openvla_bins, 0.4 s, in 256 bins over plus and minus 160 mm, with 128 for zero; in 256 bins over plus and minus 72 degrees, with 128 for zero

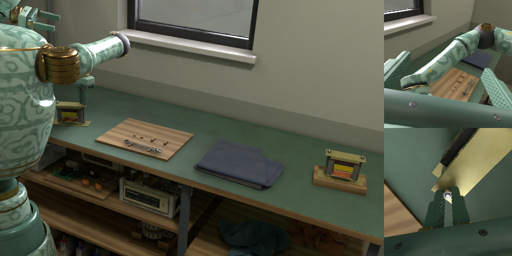R -485 -119 1868, -6 90 42, -80 -30 53, 12. L -537 -409 1627, 96 17 22, 10 55 -83, 110. Base. Camera 815, 7 -91 -42

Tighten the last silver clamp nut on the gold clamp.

128 129 128 123 200 162 0 128 128 128 128 128 128 255 128 128 128
